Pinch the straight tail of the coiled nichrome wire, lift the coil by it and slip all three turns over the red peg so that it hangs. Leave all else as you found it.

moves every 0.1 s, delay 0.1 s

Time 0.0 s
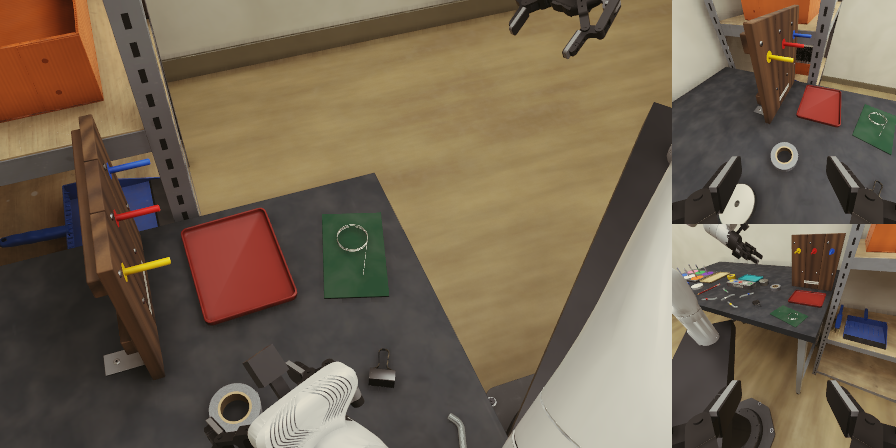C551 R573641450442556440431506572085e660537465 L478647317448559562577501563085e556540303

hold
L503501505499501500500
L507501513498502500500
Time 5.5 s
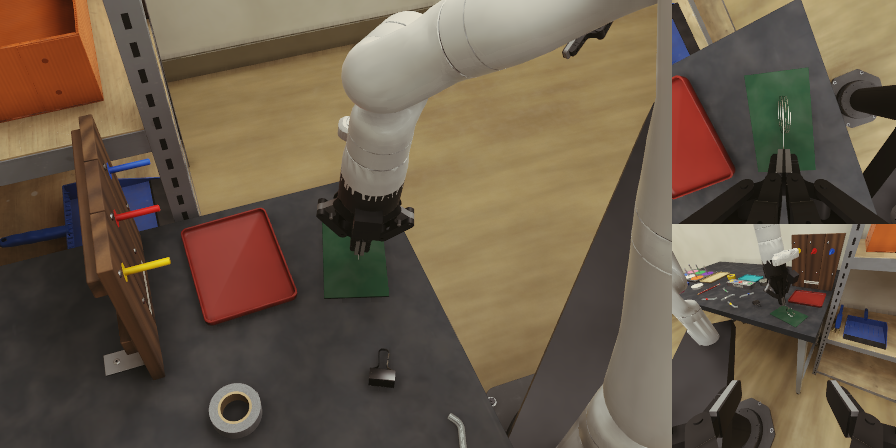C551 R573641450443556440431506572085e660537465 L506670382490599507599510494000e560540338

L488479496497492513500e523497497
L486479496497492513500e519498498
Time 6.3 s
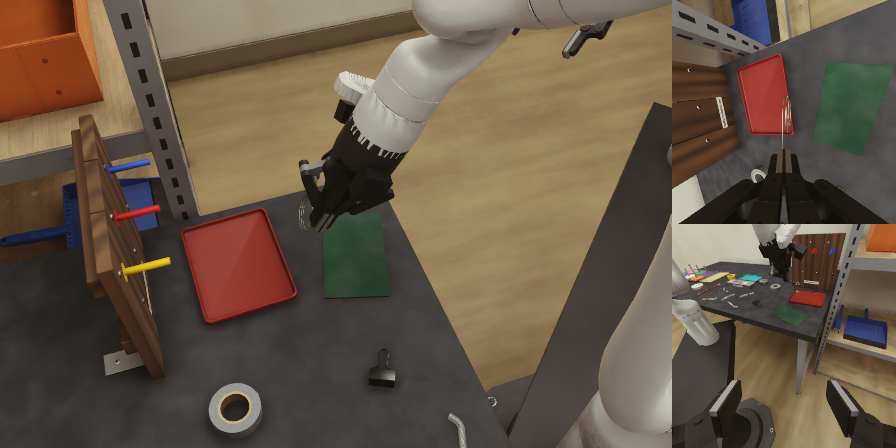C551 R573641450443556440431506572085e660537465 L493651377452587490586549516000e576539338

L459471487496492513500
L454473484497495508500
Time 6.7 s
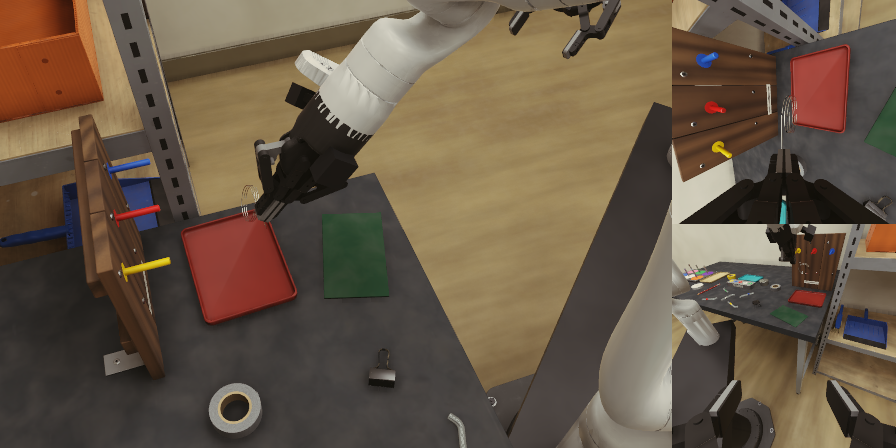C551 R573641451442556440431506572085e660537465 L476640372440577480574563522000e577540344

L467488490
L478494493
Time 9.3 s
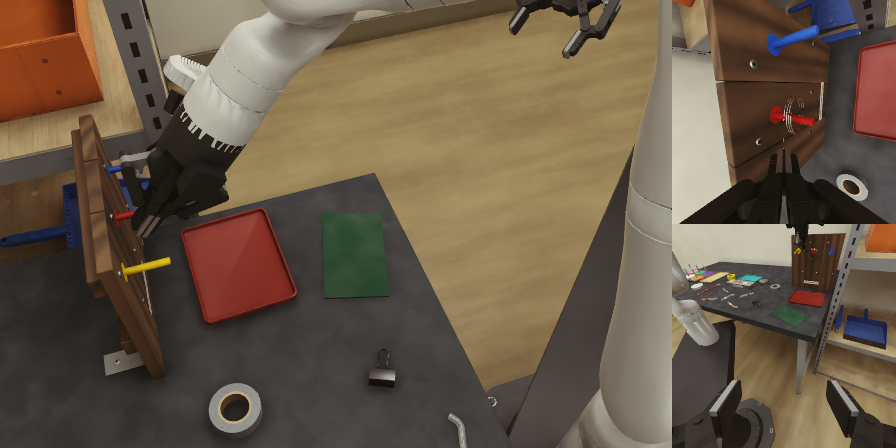C551 R573641450442556440431506572085e660537465 L446635362439577479574564522000e562544352

L500503500
hold
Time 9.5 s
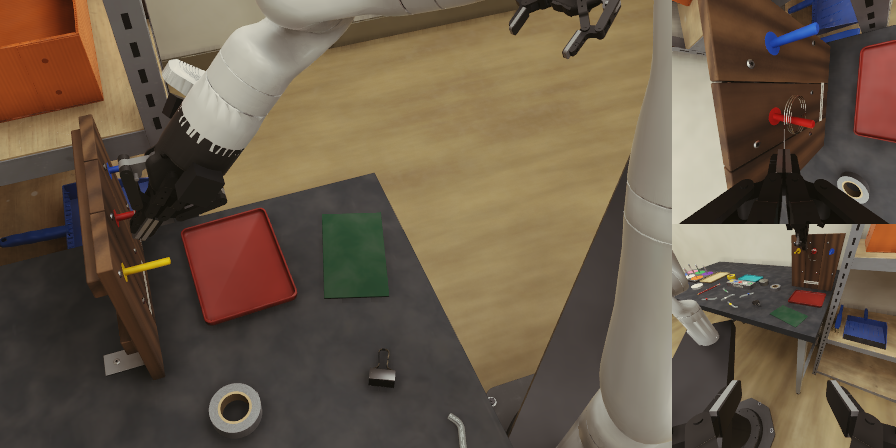C551 R573641450442556440431506572085e660537465 L445636362439577480574564522000e562544353

L500501500
hold
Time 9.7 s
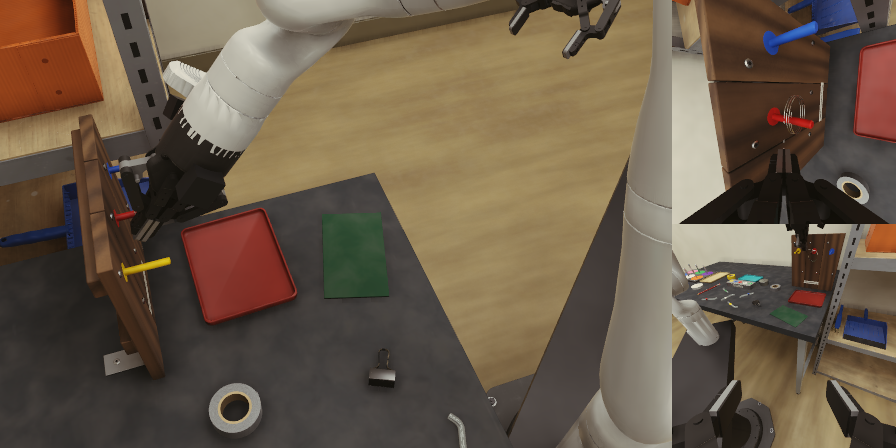C551 R573641450442556440431506572085e660537465 L445636362439577480574564522000e562544353

hold
hold
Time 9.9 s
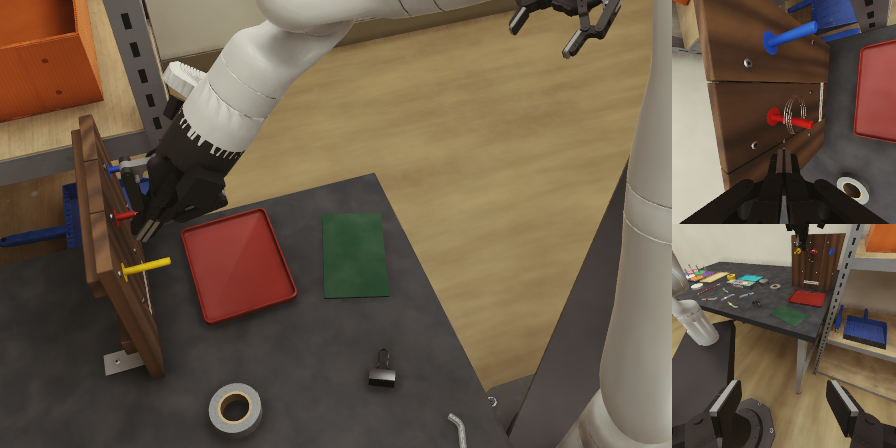C551 R573641450442556440431506572085e660537465 L445636362439577480574564522000e562544353

L500500500500500500520
hold
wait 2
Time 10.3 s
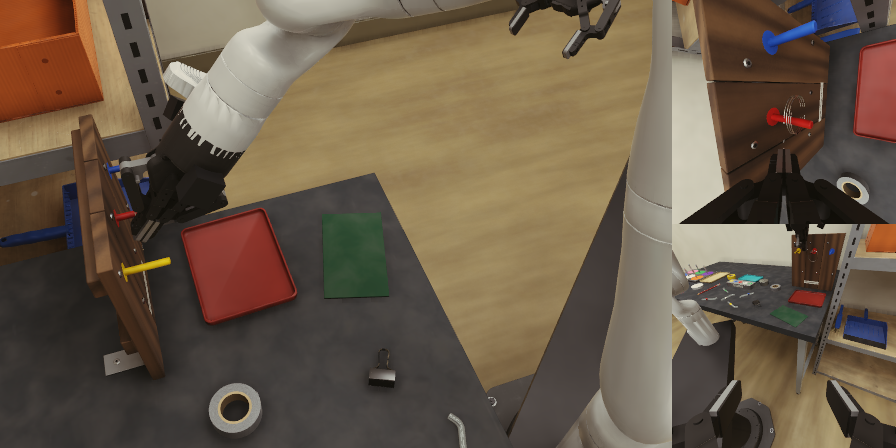C551 R573641450442556440431506572085e660537465 L445636362439577480574564522002e562544353

hold
hold
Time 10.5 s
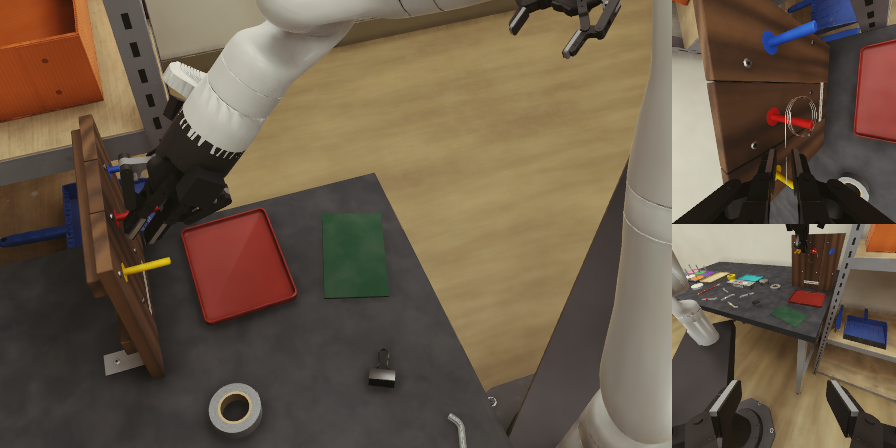C551 R573641450442556440431506572085e660537465 L445636362439577480574564522020e562544353

hold
hold
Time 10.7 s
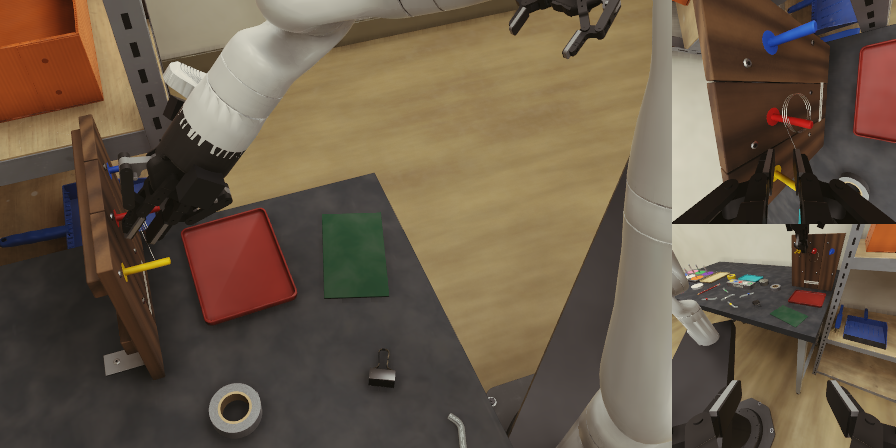C551 R573641450442556440431506572085e660537465 L445636362439577480574564522020e562544353

hold
hold
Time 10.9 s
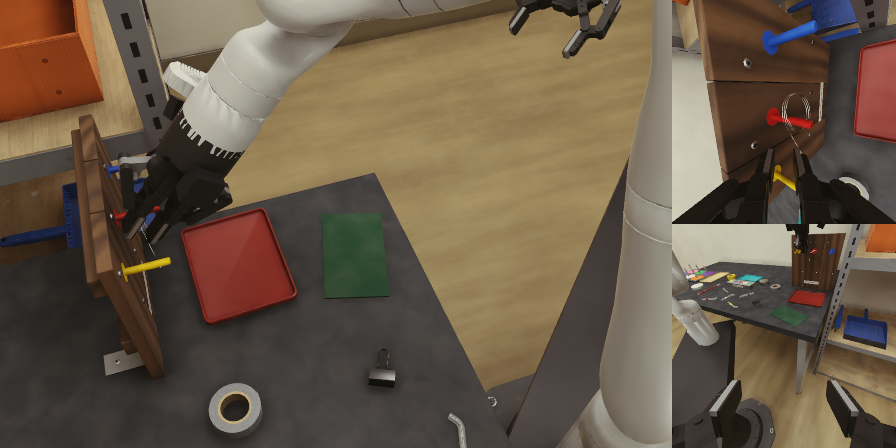C551 R573641450442556440431506572085e660537465 L445636362439577480574564522020e562544353

hold
hold
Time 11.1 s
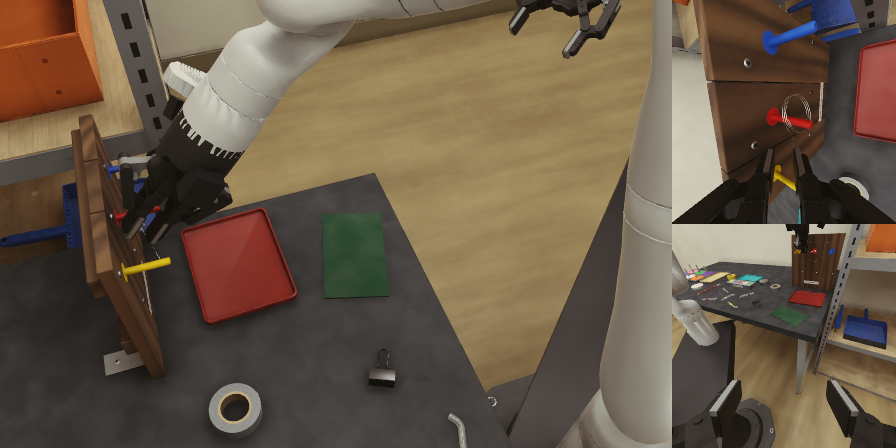C551 R573641450442556440431506572085e660537465 L445636362439577480574564522020e562544353

hold
hold
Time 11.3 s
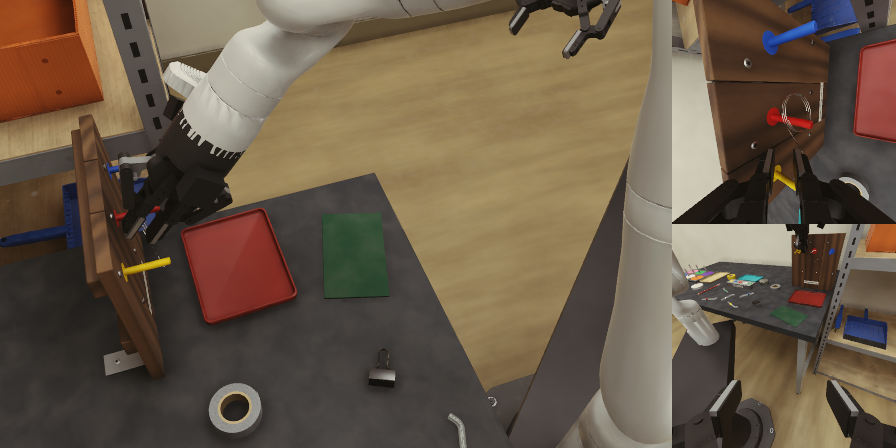C551 R573641450442556440431506572085e660537465 L445636362439577480574564522020e562544353

L504498501
L509497503
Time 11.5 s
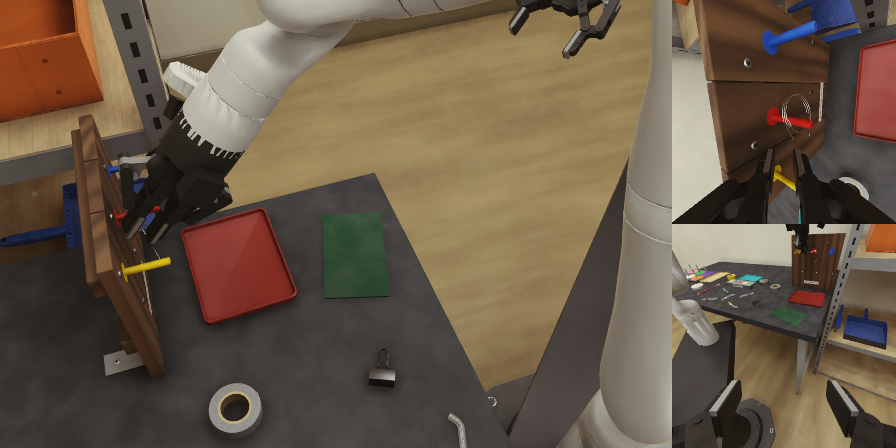C551 R573641450442556440431506572085e660537465 L445636362439577480574564522020e562544353

L516494506
L523491507500500500500
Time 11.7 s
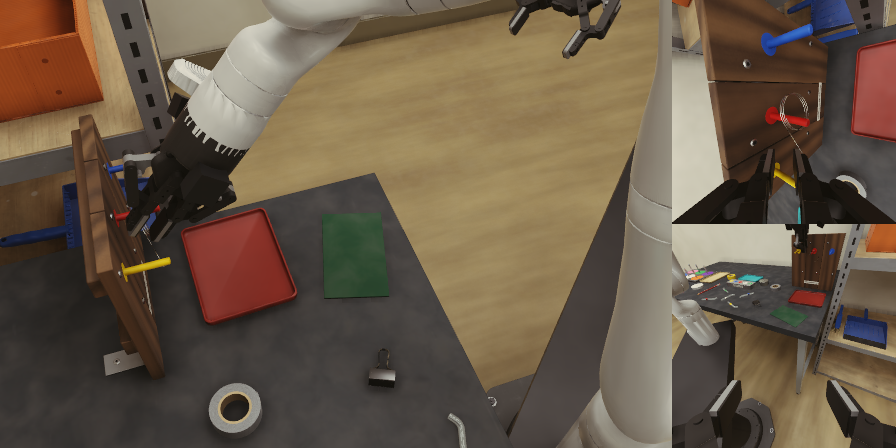C551 R573641450442556440431506572085e660537465 L447635363439577480574564522020e563544352

L531483510
L536480512
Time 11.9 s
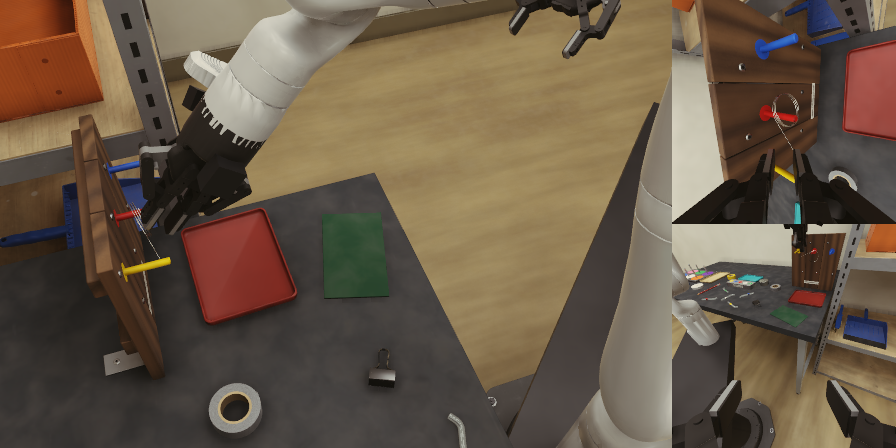C551 R573641450443556440431506572085e660537465 L452633365439577480574564522020e567542349

L536477512
L532478510
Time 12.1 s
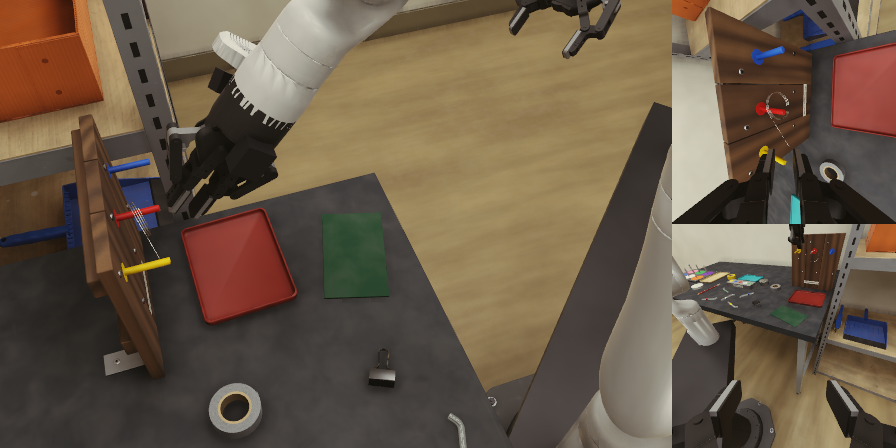C551 R573641450443556440431506572085e660537465 L460629367439577480574564522020e572540344

L523482508
L514489506
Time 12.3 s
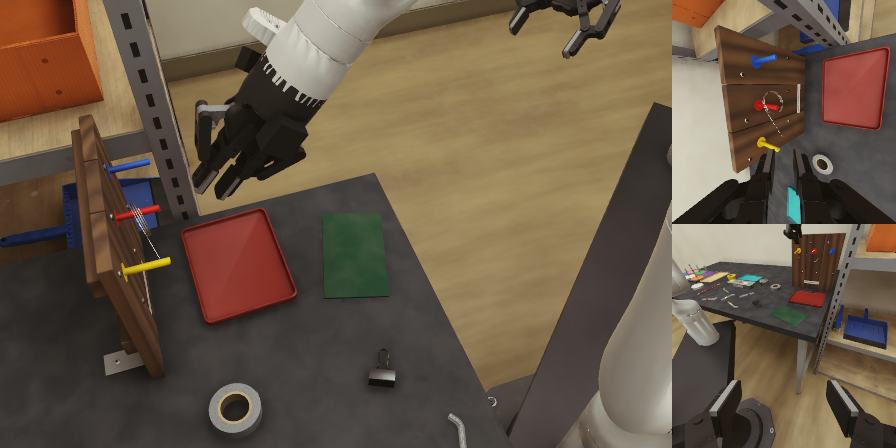C551 R573641450443556440431506572085e660537465 L467624369439577480573564522020e575539338

L506495502
hold
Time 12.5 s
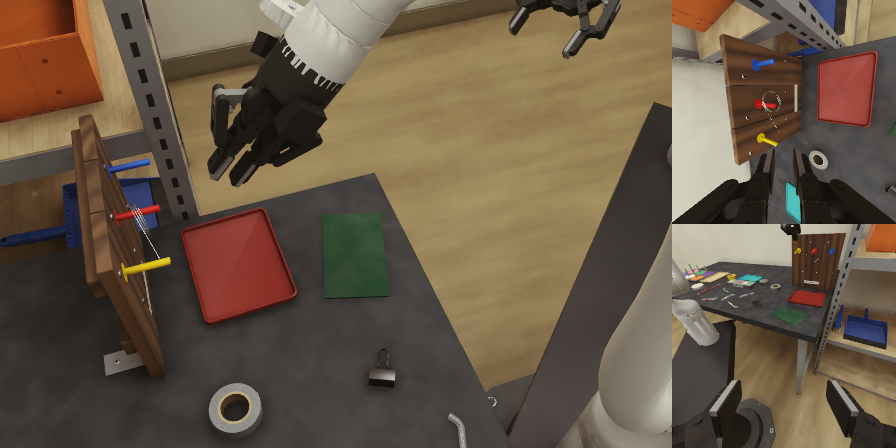C551 R573641450443556440431506572085e660537465 L471621371439577480573564522020e576538336

hold
hold
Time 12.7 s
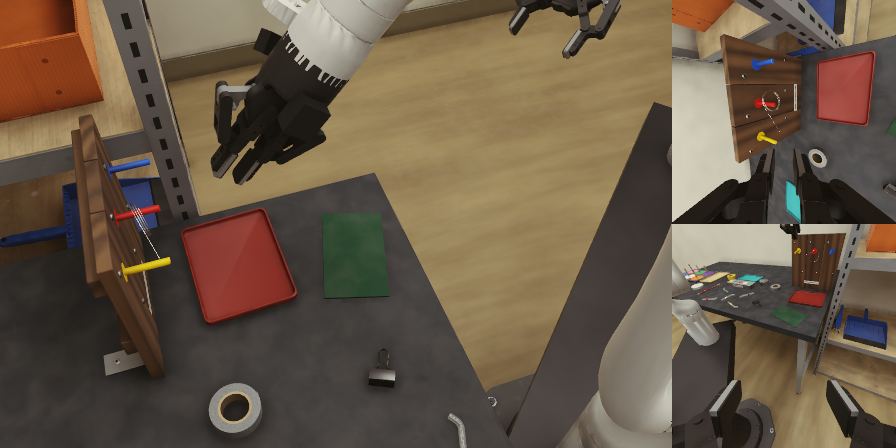C551 R573641450443556440431506572085e660537465 L471621371439577480574564522020e576538335

hold
hold
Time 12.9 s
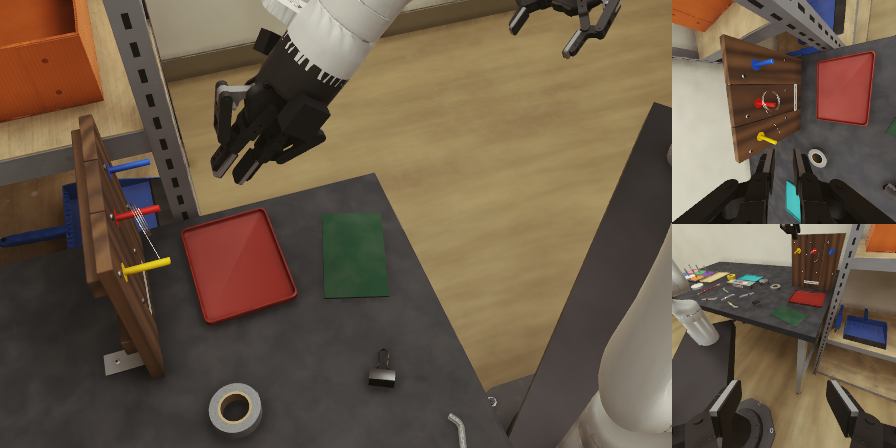C551 R573641450442556440431506572085e660537465 L471621371439577480574564522020e576538336

hold
hold
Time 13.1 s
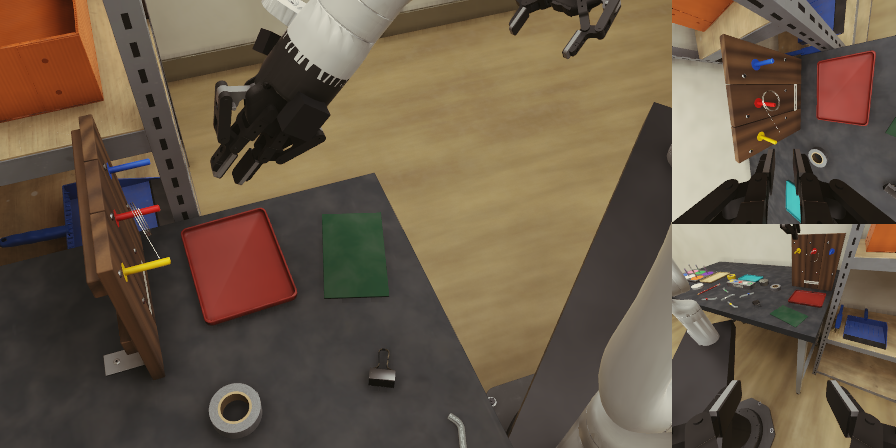C551 R573641450442556440431506572085e660537465 L471621371439577480574564522020e576538336

hold
hold
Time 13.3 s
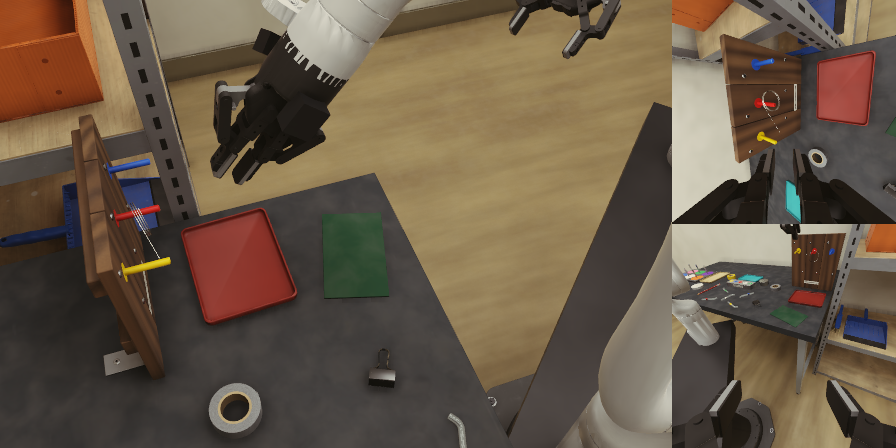C551 R573641450442556440431506572085e660537465 L471621371439577480574564522020e576538336

hold
hold
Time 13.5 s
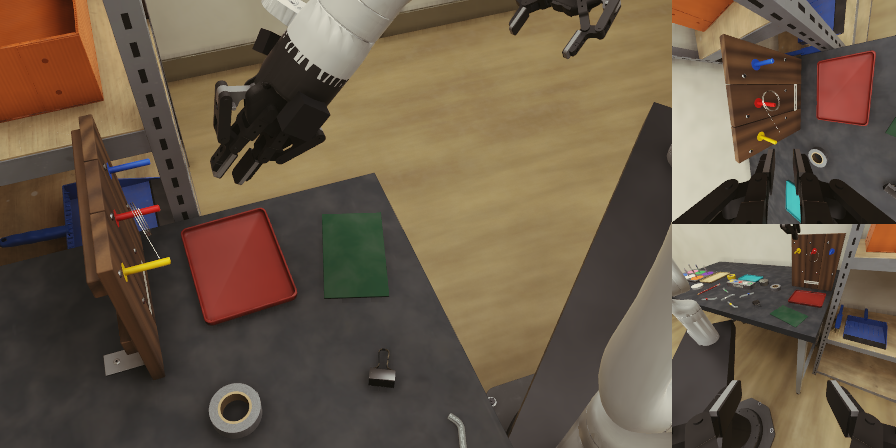C551 R573641450442556440431506572085e660537465 L471621371439577480574564522020e576538336

done
